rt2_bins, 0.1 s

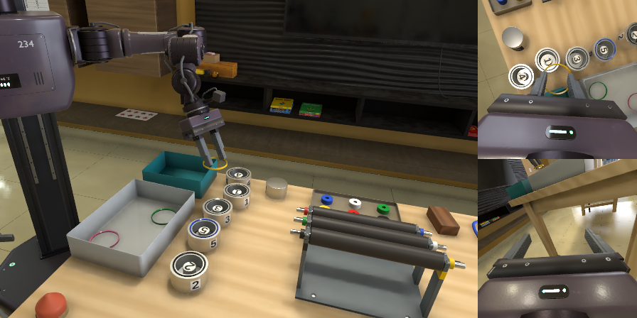R 398 -144 664, 37 93 -7, 90 -38 -21, 110. L 553 379 878, 46 14 -87, 29 -96 0, 40. Camera 1235 -18 1283, -73 51 -46, 55 83 4

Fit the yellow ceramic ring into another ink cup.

0 128 128 128 128 128 128 0 123 145 123 128 128 132 156
